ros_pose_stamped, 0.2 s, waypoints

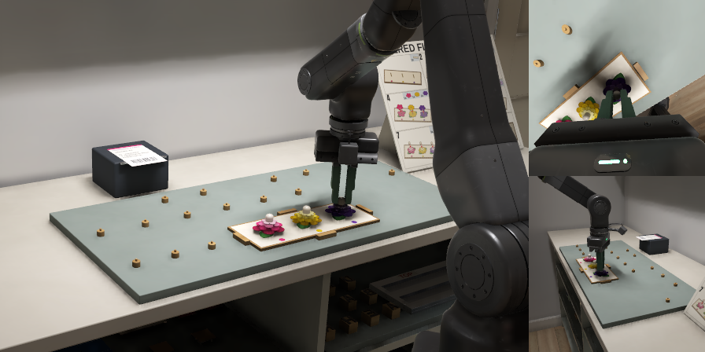R 349 -407 59, 0 0 -100, -96 -29 0, 13. Base. Camera 119 992 597, 25 -91 -34, -96 -28 5
pose: {position: {x: 0.3493, y: -0.4069, z: 0.0590}, orientation: {x: 0.804, y: -0.595, z: 0.001, w: 0.000}}
gripper: {position: 0.0130}
base: {forward: 0.0000, left: 0.0000, turn_left: 0.000}

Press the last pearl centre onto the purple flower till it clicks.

pose: {position: {x: 0.3486, y: -0.4069, z: 0.0565}, orientation: {x: 0.804, y: -0.595, z: 0.001, w: 0.000}}
gripper: {position: 0.0000}
base: {forward: 0.0002, left: 0.0001, turn_left: 0.000}
